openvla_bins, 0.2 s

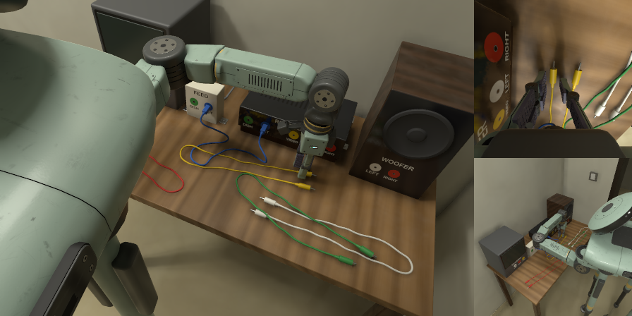R 169 25 847, -6 66 75, -17 73 -66, 24. Base. Camera 1447, 6 -66 -75

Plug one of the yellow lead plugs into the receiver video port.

127 132 133 128 128 128 51 128 128 128
